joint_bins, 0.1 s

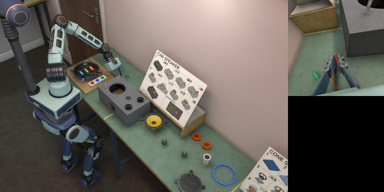R joints -44 67 -53 112 19 29 89, 457 -162 24, -6 -64 -76, -100 9 0, 11. Torso joints 368. Base. Camera -745 -1190 1532, 56 40 -72, 58 -81 1

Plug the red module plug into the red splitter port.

129 122 128 129 126 129 123 0 128 128 128 128
